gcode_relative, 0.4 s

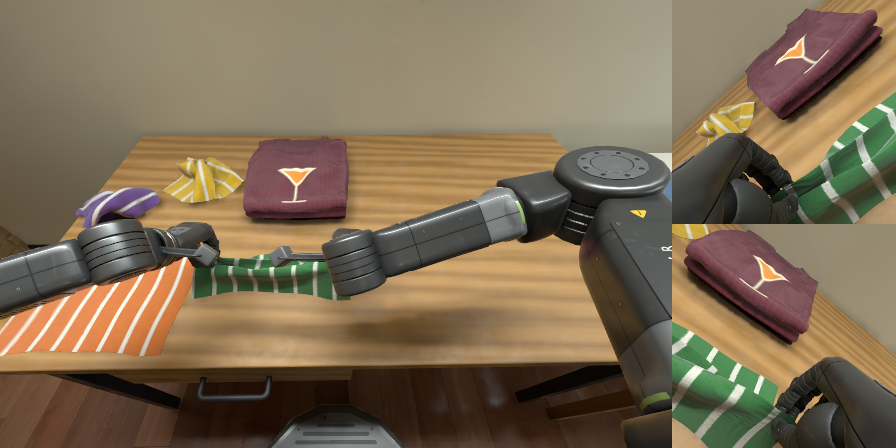R 419 -12 883, 2 0 -100, 100 -6 2, 0, tips 16 45 122, 21 58 126, 4 61 124, -13 55 122, -27 57 109. L 435 265 882, 2 0 -100, -100 6 -2, 0, tips 17 -43 122, 21 -57 126, 3 -55 125, -13 -50 122, -27 -52 109. Base. Head 0 46. Camera 121 2 1373, 65 0 -76, 0 -100 0

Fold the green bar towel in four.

T1 G91 G1 X10.2 Y-9.2 Z52.3 A-0.5 B-1.1 C2.3 S0.0
T2 G91 G1 X4.2 Y-7.9 Z52.4 A0.0 B-1.2 C-1.2 S0.0
